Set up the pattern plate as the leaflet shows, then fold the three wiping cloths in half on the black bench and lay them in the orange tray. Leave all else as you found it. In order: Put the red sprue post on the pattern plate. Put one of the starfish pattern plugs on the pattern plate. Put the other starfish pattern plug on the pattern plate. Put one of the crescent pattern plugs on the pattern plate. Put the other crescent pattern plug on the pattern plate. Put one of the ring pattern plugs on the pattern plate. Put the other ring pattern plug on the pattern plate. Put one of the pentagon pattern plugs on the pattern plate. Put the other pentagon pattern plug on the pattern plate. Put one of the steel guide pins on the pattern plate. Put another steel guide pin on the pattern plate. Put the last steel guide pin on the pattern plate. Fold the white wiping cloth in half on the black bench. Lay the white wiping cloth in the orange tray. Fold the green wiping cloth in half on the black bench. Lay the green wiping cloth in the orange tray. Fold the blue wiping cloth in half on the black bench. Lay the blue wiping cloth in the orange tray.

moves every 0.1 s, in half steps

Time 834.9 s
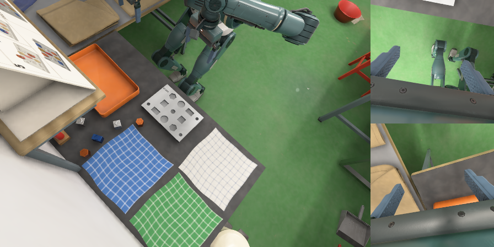C568 R467661443500600500568500427110e437616511 L538642382500600501432500574110e613598377

hold
B502502504
B508507513
B517514525
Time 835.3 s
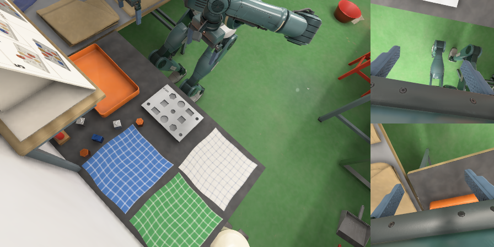C568 R468661437500600500570500429110e436616507 L541642379500600500431500572110e614598376

B525520537
B531526548
B536531556
B539534561
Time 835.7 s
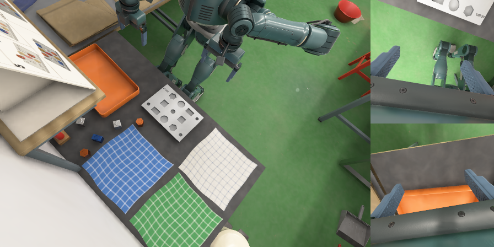C568 R476661405500600500580500440110e433616472 L557642358500600500420500560110e628598368

B540536563
B540536563
B538534561
B535531556
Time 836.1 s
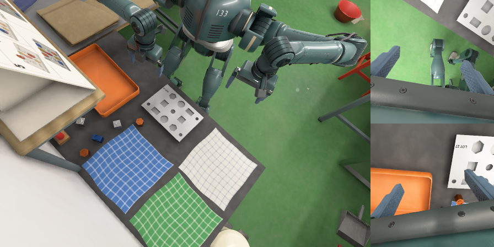C568 R492661367500600500590500457110e438616425 L581642337500600501410500544110e649598360

B531527549
B525521539
B517515528
B509508515
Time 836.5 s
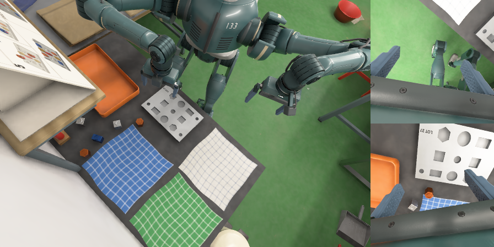C568 R505661347499600500594501467110e446616395 L596642327500600501406500534110e664598357

hold
hold
R497500501500504500500 B500500500
R496500498500512500500
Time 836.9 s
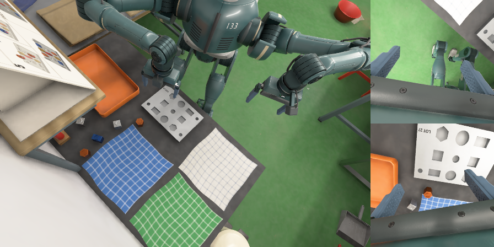C568 R505661347499600500594501465110e447616393 L597642327500600501406500534110e665598357

R493502496503522499500
R489504499503528499494
R488504498501532498500
R488502498501536498500
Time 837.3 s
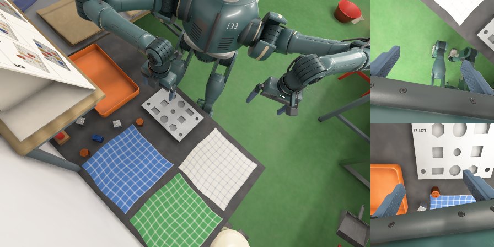C568 R503662347501600501584500445104e446616394 L597642327500600501406500534110e665598357

R488502498503536499500
R488502498503536499494
R488504498501536498500
R488504496501536498500
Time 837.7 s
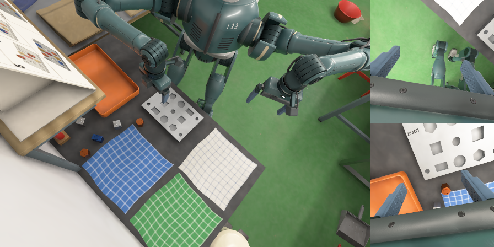C568 R500662346502600502565500424098e444616396 L597642327500600501406500534110e665598357

R488502496501534498500
R488502498501534498494e495494511
R488502498501536498500
R488502498501536498500
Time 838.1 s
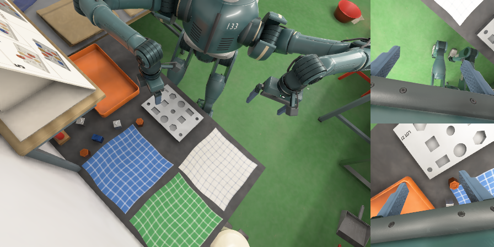C568 R497663346504600502542500409092e443616398 L597642327500600501406500534110e665598357

R488504498501536498500
R488504498501534498494
R488502496501534498500
R488502496501536498500
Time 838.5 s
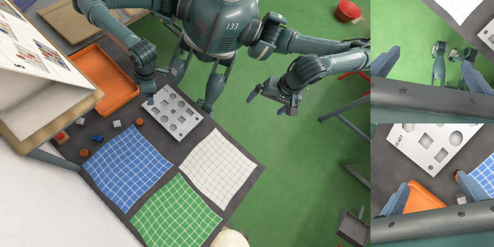C568 R495664345506600502515501401086e442616400 L597642327500600501406500534110e665598357

R488504498501536498500
R488504498499534497495
R488502498499534497500
R488502498501536498500e494496512
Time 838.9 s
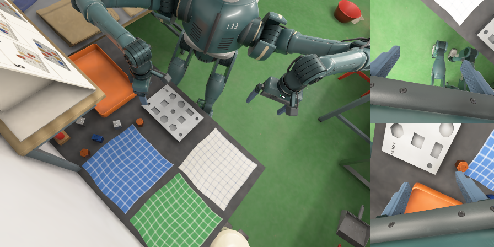C568 R492664345508600500488501401081e440617402 L597642327500600501406500534110e665598357

R488502496500536500500e497490510
R488504496498536499494
R488504498499536497500
R488502498499534497500
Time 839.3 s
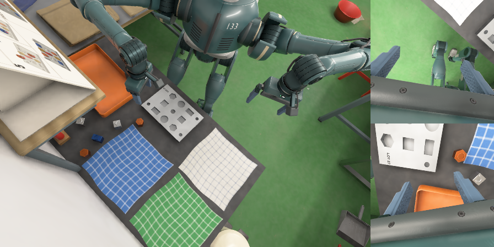C568 R489665344509600497461501408075e439616405 L597642327500600501406500534110e665598357

R488502496498534499500
R488502498498536499494
R486502497499536497500
R486504497499534497500
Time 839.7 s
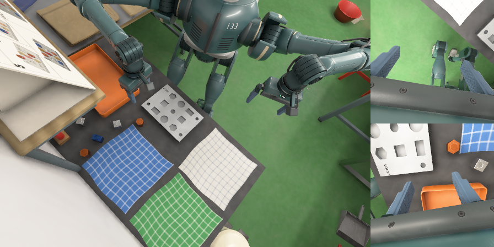C568 R486665343509599493437500422069e437616407 L597642327500600501406500534110e665598357

R485504494498534499500
R484504496498536499495
R482504495497536496500
R480504494496534498500
